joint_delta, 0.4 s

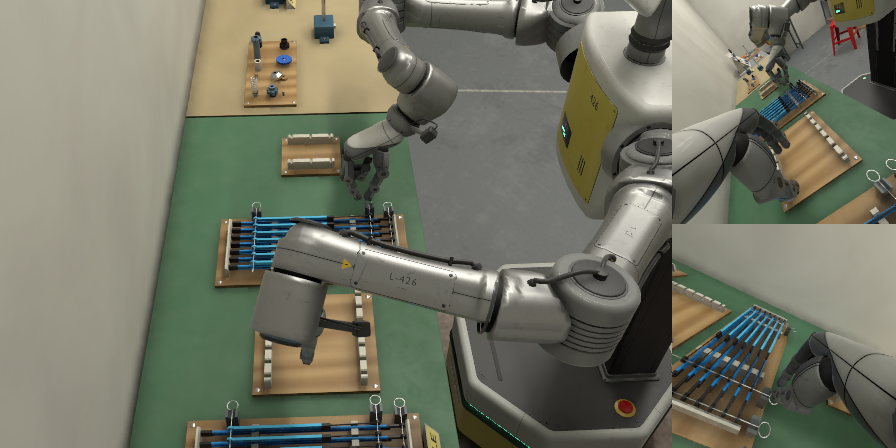R joints 81 36 -61 117 -129 95 -81, 530 42 50, 5 21 -98, 100 -7 3, 0, tips 17 40 133, 18 59 135, 7 47 79, -11 44 71. L joints 84 77 -72 74 137 -88 -75, 634 424 125, 0 -1 -100, 5 100 -1, 49, tips 13 -18 134, 25 -84 136, 7 -84 136, -11 -44 71. Torso joints 503. Base. Camera 622 1062 1002, -3 -70 -71, -100 4 0

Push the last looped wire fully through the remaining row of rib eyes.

R500495497522499515522501t500500501i500501501m499500501r500499500 L500500500500500500500501t500501500i500500500m500500500r500500500 B500500500
